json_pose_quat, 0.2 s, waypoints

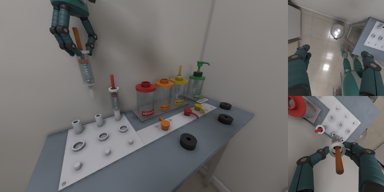R 533 -158 302, 0 0 -100, -44 90 1, 31, tips 0 -23 144, 12 24 146, -12 26 146. L 490 290 370, 0 0 -100, 0 -100 0, 126, tips 0 75 145, 12 -74 147, -12 -74 147. Base. Head -45 24. Camera 174 -65 294, 65 -64 -41, -70 -71 0
{"right": {"position": [0.533, -0.158, 0.302], "rotation": [0.002, 0.225, -0.974, -0.002], "gripper": 0.031, "thumb": [0.000, -0.023, 0.144], "index": [0.012, 0.024, 0.146], "middle": [-0.012, 0.026, 0.146]}, "left": {"position": [0.490, 0.290, 0.370], "rotation": [0.000, 1.000, 0.000, 0.000], "gripper": 0.126, "thumb": [0.000, 0.075, 0.145], "index": [0.012, -0.074, 0.147], "middle": [-0.012, -0.074, 0.147]}, "base": [0.000, 0.000, 0.000], "head": [-0.779, 0.418]}

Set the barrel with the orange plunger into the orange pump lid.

{"right": {"position": [0.518, -0.204, 0.326], "rotation": [0.005, 0.225, -0.974, -0.003], "gripper": 0.016, "thumb": [0.000, 0.012, 0.126], "index": [0.012, -0.004, 0.135], "middle": [-0.012, -0.004, 0.134]}, "left": {"position": [0.490, 0.290, 0.369], "rotation": [-0.001, 1.000, 0.000, 0.000]}, "head": [-0.777, 0.419]}
